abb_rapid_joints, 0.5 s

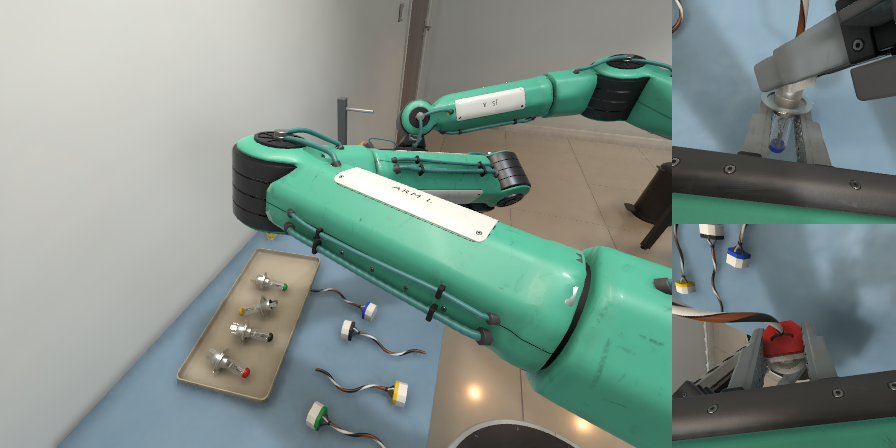R joints 95 -2 -102 69 -53 74 -4, 543 174 940, -38 28 -88, 83 -33 -46, 31. L joints 93 33 -104 127 55 -99 -44, 517 150 921, 51 29 -81, 62 -78 11, 20. Torso joints 594. Camera 102 514 1353, 73 -30 -62, -39 -92 -1
T_ROB_R: MoveAbsJ [95.0,-1.7,-102.2,68.5,-52.7,74.4,-4.1], vmax, fine, tool0;
T_ROB_R: g_MoveTo 31.4;
T_ROB_L: MoveAbsJ [93.4,32.9,-104.5,127.2,55.1,-99.2,-44.3], vmax, fine, tool0;
T_ROB_L: g_MoveTo 20.4;
Set_torso [593.8];

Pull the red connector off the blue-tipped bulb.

T_ROB_R: MoveAbsJ [94.4,-1.8,-101.4,67.0,-50.9,75.0,-2.0], vmax, fine, tool0;
T_ROB_R: g_MoveTo 0.0;
T_ROB_L: MoveAbsJ [93.3,32.8,-104.3,127.5,55.6,-99.0,-44.1], vmax, fine, tool0;
T_ROB_L: g_MoveTo 0.5;
